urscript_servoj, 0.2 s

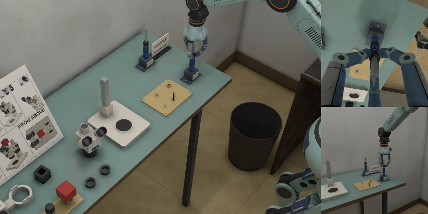R joints 11 42 74 2 56 -165, 583 -112 927, 0 1 -100, -89 46 0, 15, tips 0 -15 146, 14 8 146, -13 8 145. Torso joints 278. Camera 82 1291 2156, 28 -63 -72, -90 -44 3
servoj([0.1894, 0.7297, 1.2968, 0.0382, 0.9806, -2.8775])
rq_move(229)
set_thumb([0.000, -0.015, 0.146])
set_index([0.014, 0.008, 0.146])
set_middle([-0.013, 0.008, 0.145])
set_torso([0.278])

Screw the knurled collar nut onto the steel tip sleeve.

servoj([0.1893, 0.7349, 1.2969, 0.0382, 0.9751, -2.7816])
rq_move(254)
set_thumb([0.000, -0.002, 0.140])
set_index([-0.002, -0.002, 0.136])
set_middle([0.001, -0.002, 0.137])
